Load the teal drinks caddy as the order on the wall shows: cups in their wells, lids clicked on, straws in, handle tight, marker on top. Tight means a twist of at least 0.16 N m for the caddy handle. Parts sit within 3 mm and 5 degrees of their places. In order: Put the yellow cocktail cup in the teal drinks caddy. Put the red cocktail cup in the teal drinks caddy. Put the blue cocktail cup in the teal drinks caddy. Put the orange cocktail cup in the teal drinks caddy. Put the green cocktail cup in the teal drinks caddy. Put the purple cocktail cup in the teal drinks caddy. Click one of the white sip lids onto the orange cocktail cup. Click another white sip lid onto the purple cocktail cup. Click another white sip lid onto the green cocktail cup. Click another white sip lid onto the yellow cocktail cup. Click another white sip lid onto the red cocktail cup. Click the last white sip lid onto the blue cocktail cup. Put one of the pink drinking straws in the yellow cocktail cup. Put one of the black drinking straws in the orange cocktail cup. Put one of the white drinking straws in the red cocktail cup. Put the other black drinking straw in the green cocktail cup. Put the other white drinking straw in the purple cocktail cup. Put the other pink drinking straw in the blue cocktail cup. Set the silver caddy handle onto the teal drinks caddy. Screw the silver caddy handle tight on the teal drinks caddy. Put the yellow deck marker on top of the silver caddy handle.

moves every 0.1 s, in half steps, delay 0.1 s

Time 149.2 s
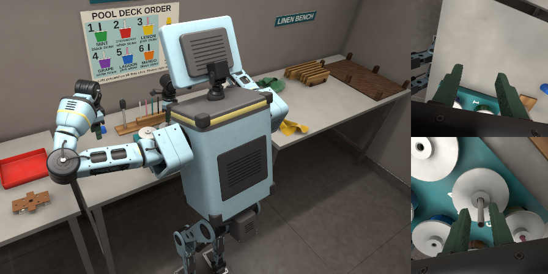C539 R470735565500600500507500600026e538669599 L402706491500600500438500579046e401679419

R495440510
R486446534
R473462560500502500500e500486496
R464478580e492496495
R459490590502502499500e484508493
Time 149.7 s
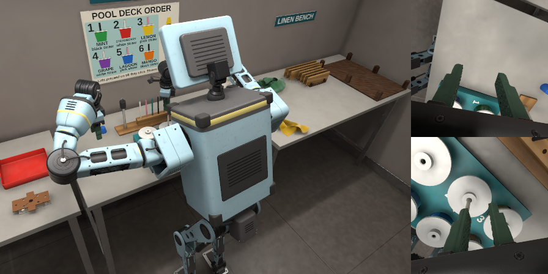C539 R466722574500600500507500600026e539664599 L402706491500600500438500579046e401679419

R456500594e476518491
R456502594500504500500e468518486
R459510590
R464512580502502499500
R475516555
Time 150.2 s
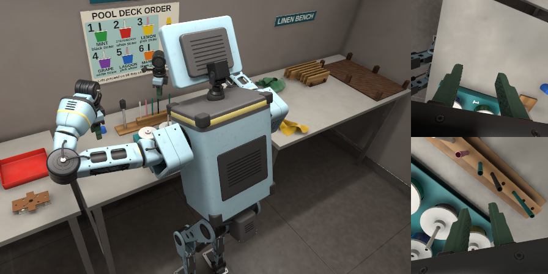C539 R454722599500600499510501600026e532668596 L402706491500600500438500579046e401679419

R485516533
R492510514
R498504504
hold
hold
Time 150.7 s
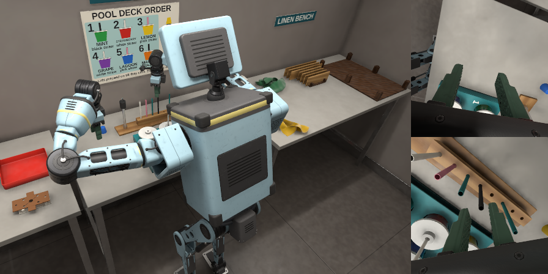C539 R451725605500600500510500600026e527672593 L402706491500600500438500579046e401679419

R501512502
R502524503
R502538503
R501546502
R502542499
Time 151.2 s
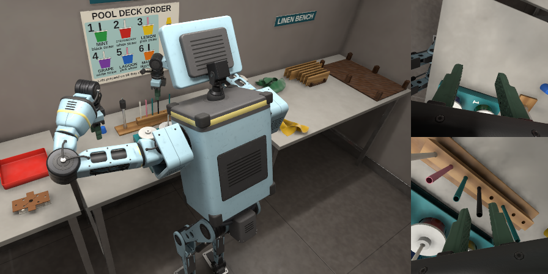C539 R452731606500600500510500600026e527674593 L402706491500600500438500579046e401679419

R500526500
R500512500
Re502494499
hold
R500498500500500500474
